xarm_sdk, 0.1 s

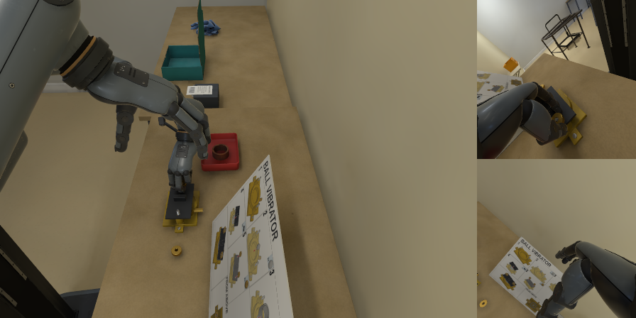R 483 -147 474, 0 0 -100, 100 0 0, 96, tips 17 -13 122, 29 106 123, 6 107 125, -18 107 121. L 459 161 60, 0 0 -100, 29 96 0, 18, tips 20 -29 123, 25 -64 125, 6 -63 124, -14 -43 56. Base. Camera 552 -531 778, 9 73 -68, 99 -13 -1
right.set_servo_cartesian([482.8, -147.1, 473.6, 180.0, 0.1, 90.0])
right.set_gripper_position(850)
right.move_thumb(16.8, -12.7, 121.9)
right.move_index(29.1, 106.0, 123.5)
right.move_middle(5.6, 107.0, 124.6)
right.move_ring(-18.0, 106.8, 121.1)
left.set_servo_cartesian([459.0, 161.0, 60.4, 180.0, 0.1, 162.9])
left.set_gripper_position(162)
left.move_thumb(19.9, -28.7, 123.3)
left.move_index(25.0, -63.6, 124.6)
left.move_middle(5.6, -63.3, 123.7)
left.move_ring(-13.5, -42.7, 56.3)
base.move(0.0, 0.0, 0.0)

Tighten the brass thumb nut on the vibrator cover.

right.set_servo_cartesian([482.9, -148.2, 473.5, 180.0, 0.0, 90.0])
left.set_servo_cartesian([456.7, 158.3, 59.4, 180.3, -0.3, 137.5])
left.set_gripper_position(13)
left.move_thumb(18.7, -50.4, 116.3)
left.move_index(24.2, -52.6, 121.1)
left.move_middle(5.6, -55.3, 120.6)
left.move_ring(-13.4, -42.6, 56.5)
